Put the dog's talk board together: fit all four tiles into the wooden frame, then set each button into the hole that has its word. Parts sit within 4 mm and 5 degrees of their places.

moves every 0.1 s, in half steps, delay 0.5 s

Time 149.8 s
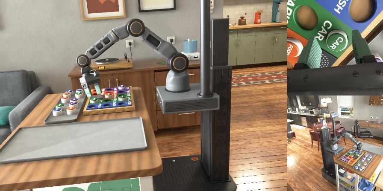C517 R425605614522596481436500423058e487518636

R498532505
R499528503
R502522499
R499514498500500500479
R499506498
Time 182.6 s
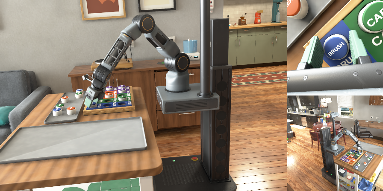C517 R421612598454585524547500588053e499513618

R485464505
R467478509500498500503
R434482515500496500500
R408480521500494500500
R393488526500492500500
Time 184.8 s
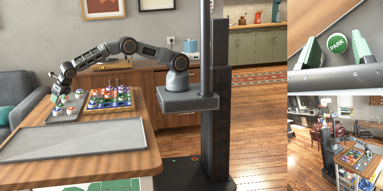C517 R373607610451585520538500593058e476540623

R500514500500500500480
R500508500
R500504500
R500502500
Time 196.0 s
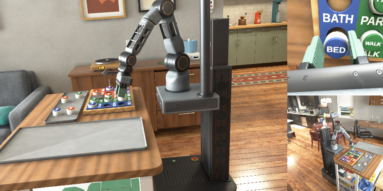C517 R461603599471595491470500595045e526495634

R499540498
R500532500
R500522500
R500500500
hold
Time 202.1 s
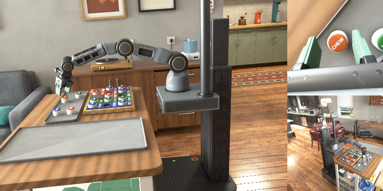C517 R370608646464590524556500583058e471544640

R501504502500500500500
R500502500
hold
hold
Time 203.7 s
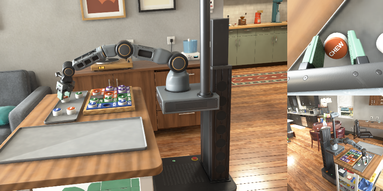C517 R370613646464590524555500583044e470547640

R542478529
R554476536
R562482544
R570490551
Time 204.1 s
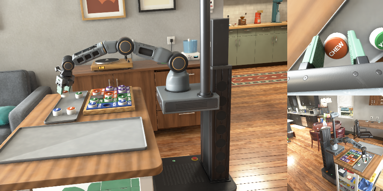C517 R371605647464590524555500583044e471542640

R574498554
R582500559
R589502562
R589506562
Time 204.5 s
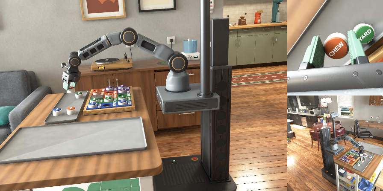C517 R381601654464590524555500583044e478530643

R583512561
R562512544
R539508528
R518504514
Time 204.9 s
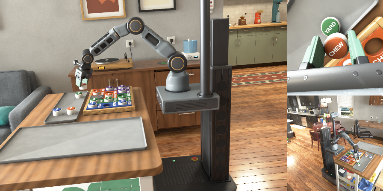C517 R398600666464590523555500583044e489516648

hold
R500500500
hold
R500502500
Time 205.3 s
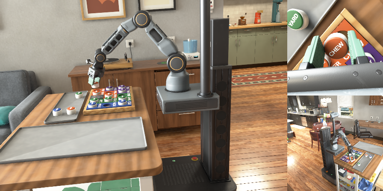C517 R413602677464590523555500583044e499508653

R498518501
R498536501498502501500
R501540502
R501532502
R500522500
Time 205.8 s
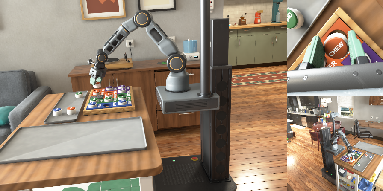C517 R415603678464590524555500583044e500507653

R499514498500500500510
hold
hold
hold
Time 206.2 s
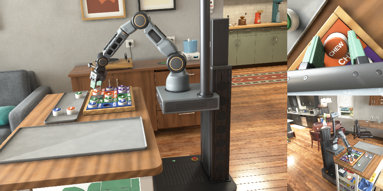C517 R415610678464590523556501583044e497509654

hold
hold
hold
hold
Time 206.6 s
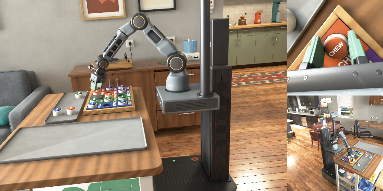C517 R415612678464590523556501583044e495510654

R500480500
R497462499
R487464495
R470478488503502501504
R440480475505506506500
R417480464507510510500
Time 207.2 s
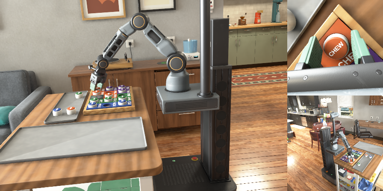C517 R415612678464590523556501583054e495511654

R406496460509510509500
R409512461509510509500
R433518469506508508500
R458514482503504507500
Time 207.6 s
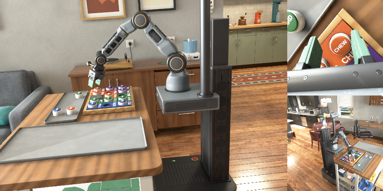C517 R411605677464590524557501583054e496509653

R481506493
R493502499
R500500500
hold
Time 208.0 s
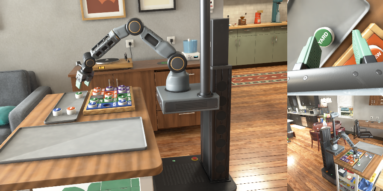C517 R393604669461586532562500578058e486519648

R500502500
R500514500
R500526500501500497500
R502530499
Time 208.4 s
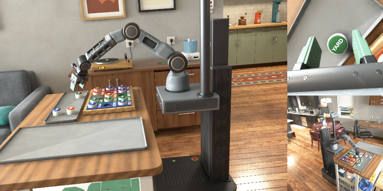C517 R387606666458584534564500577058e482523647

R500528500500500500500
R500522500
R500516500500500500479
R500508500
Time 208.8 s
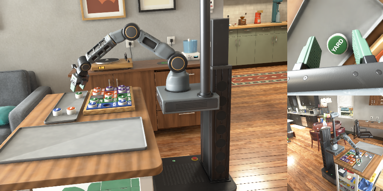C517 R387608666459585534564500577058e482523647

hold
hold
hold
hold
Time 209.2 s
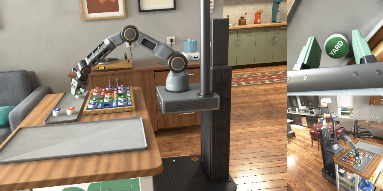C517 R387614666459585534564500577058e480526647

hold
hold
R500500500500500500490
hold
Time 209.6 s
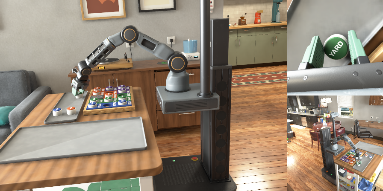C517 R387615666459585534564500577045e479527647

hold
R500486500
R500470500
R500458500
R504456498
R514464496
R531474490
R559474479
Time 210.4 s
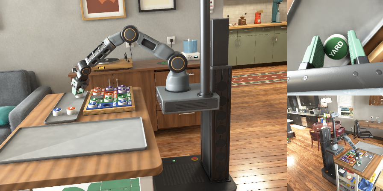C517 R387613666459585534564500577045e480526647

R588472470
R607478464
R616492459
R621500457
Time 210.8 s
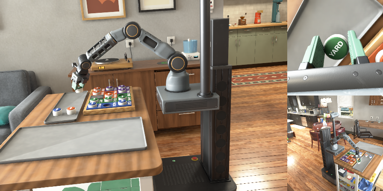C517 R389604666459585534564500577045e483522647

R627502456
R627502456
R626504457
R622508459
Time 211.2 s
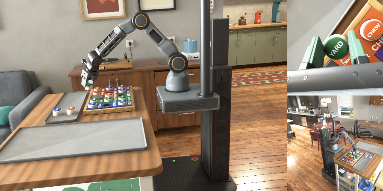C517 R408600659459584534564500577045e496509644

R612512461
R586512471
R555510481
R525508493
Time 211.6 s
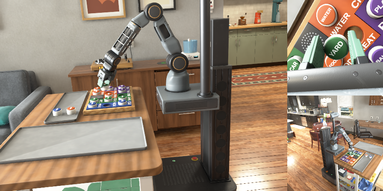C517 R435600649459585534564500577045e514499641

hold
R500500500
hold
R499502498
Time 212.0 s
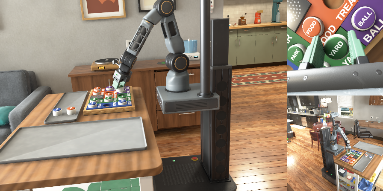C517 R456602642459585534564500577045e528494641

R500518500
R502534499498498501500
R502538499
R500532500500500500500
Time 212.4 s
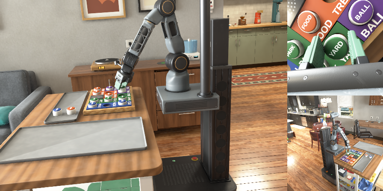C517 R458602641460585534564500577045e529494641

R500522500
R500512500500500500510
R500506500
hold
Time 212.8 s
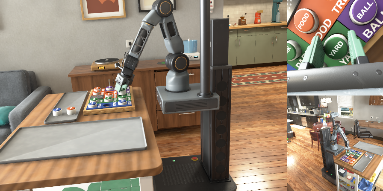C517 R458607641459585533563500577045e526495640

hold
hold
hold
hold
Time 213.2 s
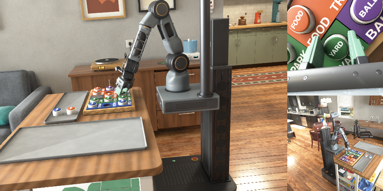C517 R458611641459585533563500577045e521496638

hold
R500480500
R499462498
R489464490499500498500
R470478479498498496503
R444484460496498495500
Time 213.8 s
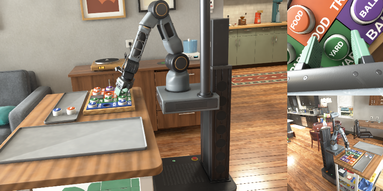C517 R458612641459585533563500577055e521497638

R423484443495496494500
R409490432494496492500
R403498428494496492500
R403500428495496494500
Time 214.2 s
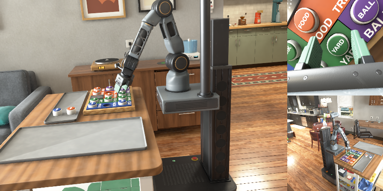C517 R457606640459585533563500577055e526495639

R406500431495496494500
R412500433493496494500
R413502437493496494500
R420502442495496494500
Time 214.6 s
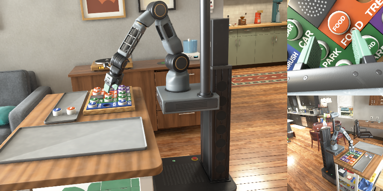C517 R442603629463588529562500579058e517498635

R426502444495496494500
R429504447496496495500
R433510452496496495500
R440514457496498497500
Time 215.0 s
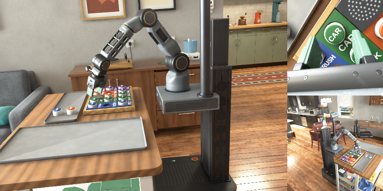C517 R421603614467591524559500581058e502507628

R448516465496498497500
R463514473
R477510484
R490504493498500501500
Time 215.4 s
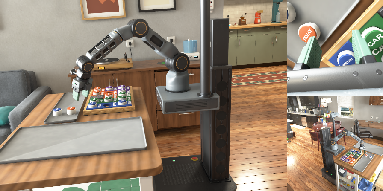C517 R405604602471594520557500582058e490520622

hold
hold
hold
R498512501
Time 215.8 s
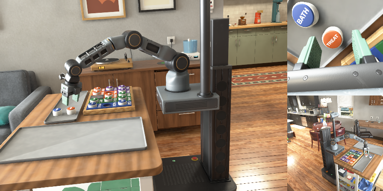C517 R394607594474595518556500583058e482533617

R498524501
R498530501501498497500
R501528502
R501522502500500500500
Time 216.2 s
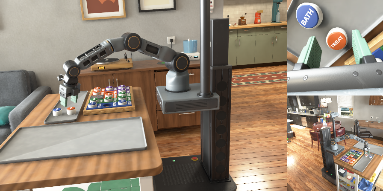C517 R393608593473595517556501583058e481535617

R500516500500500500480
R500508500500500500500
R500504500
hold
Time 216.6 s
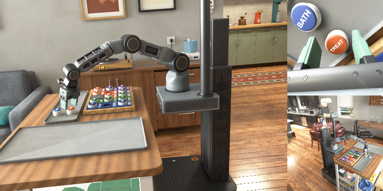C517 R393612593474595517555500584058e480537617

hold
hold
hold
R500500500500500500490
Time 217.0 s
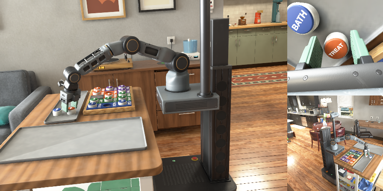C517 R393615593474595517555500583048e479539616

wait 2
R500486500
R500470500
R500456500
R501456502
R504462514
R508472532
R514474559
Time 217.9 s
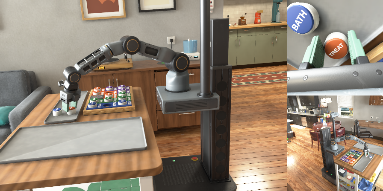C517 R393615593474595517555500583045e479538616

R522474585
R532482602
R543492608
R553500603
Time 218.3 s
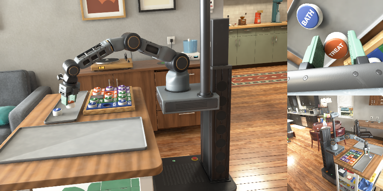C517 R393606594474595517555500583045e481534618

R561500602
R566500595
R573500590
R578502587
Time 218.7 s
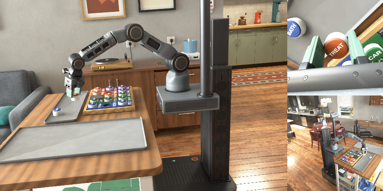C517 R398601611474595517555500583045e486522626

R580502586
R577506581
R575510575
R557510555
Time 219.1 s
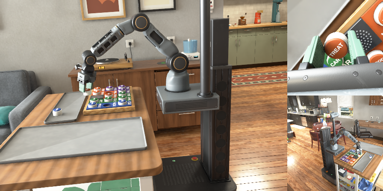C517 R410601633474595517555500583045e496510637

R534506535
R514504516
hold
hold
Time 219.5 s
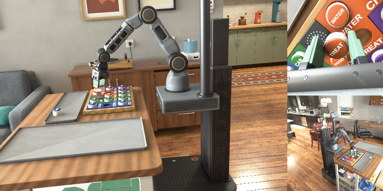C517 R427602651474595517555500583045e508502644

hold
R500518500498508501500
R500536500498514501500
R498540501500510500500
